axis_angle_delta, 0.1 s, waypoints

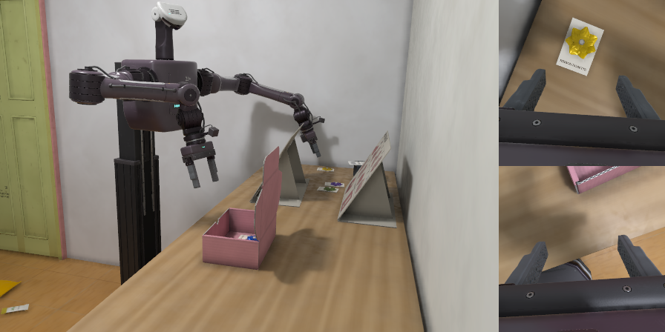R 424 -275 151, 31 -3 -95, -9 -100 0, 85. L 484 657 91, 35 20 -92, 51 -86 0, 85. Base. Camera 1132 -1360 503, -44 87 -23, 89 46 2

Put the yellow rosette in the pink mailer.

right position: 0.0 0.0 0.0
left position: 2.5 1.8 -0.6; rotation: 0.56 -0.67 -0.48 1.2
base: 0.0 0.0 0.0
